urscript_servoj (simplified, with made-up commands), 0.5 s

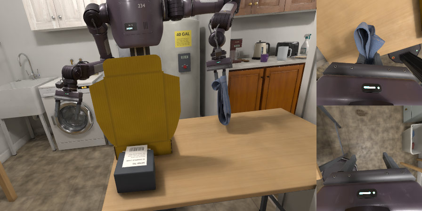R joints -29 -3 20 123 2 -74 -17, 343 -384 128, 28 -24 -93, -9 -97 22, 81. L joints 95 85 -116 122 -63 -19 93, 384 363 208, 20 3 -98, -47 -87 -13, 20. Torso joints 883. Base. Camera 1169 -1 436, -93 7 -35, 10 99 -8
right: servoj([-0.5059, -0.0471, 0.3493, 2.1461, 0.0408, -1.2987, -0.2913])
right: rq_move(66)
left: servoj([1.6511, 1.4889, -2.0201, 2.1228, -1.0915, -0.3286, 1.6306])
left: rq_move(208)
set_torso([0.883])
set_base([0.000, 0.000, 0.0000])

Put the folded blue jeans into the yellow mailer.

right: servoj([-0.5060, -0.0480, 0.3501, 2.1462, 0.0402, -1.2982, -0.2918])
left: servoj([1.6524, 1.4904, -2.0189, 2.1247, -1.0936, -0.3281, 1.6245])
left: rq_move(228)
set_base([0.000, 0.000, -0.0001])
